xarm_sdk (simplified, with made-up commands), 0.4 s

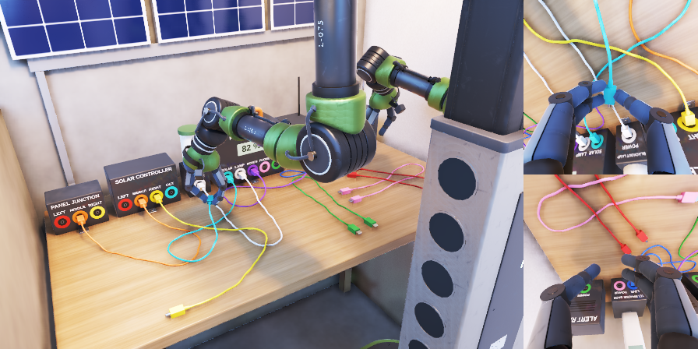R 420 -235 131, 17 0 -99, 0 100 0, 29, tips 0 -24 145, 12 23 146, -12 23 147. L 428 315 68, 4 -10 -99, 51 86 -6, 10, tips 0 12 143, 12 -15 146, -12 -14 146. Base. Camera -448 605 584, 80 -40 -45, -47 -88 -4
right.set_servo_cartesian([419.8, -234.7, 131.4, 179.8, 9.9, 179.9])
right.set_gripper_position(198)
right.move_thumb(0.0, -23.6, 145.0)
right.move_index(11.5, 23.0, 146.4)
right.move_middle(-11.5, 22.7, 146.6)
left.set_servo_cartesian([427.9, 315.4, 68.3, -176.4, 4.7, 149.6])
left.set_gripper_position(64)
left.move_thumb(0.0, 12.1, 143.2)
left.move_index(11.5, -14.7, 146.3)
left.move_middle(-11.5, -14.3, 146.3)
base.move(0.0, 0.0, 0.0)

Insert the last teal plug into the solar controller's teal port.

right.set_servo_cartesian([419.7, -234.7, 131.4, 179.8, 9.9, 179.9])
right.set_gripper_position(197)
right.move_thumb(0.0, -23.7, 145.0)
right.move_index(11.5, 23.1, 146.3)
right.move_middle(-11.5, 22.4, 146.5)
left.set_servo_cartesian([505.8, 378.7, 53.4, -175.7, 4.8, 176.1])
left.set_gripper_position(0)
left.move_thumb(0.0, -22.0, 120.1)
left.move_index(11.5, 20.2, 125.3)
left.move_middle(-11.5, 19.5, 126.3)
base.move(0.0, 0.1, 0.0)
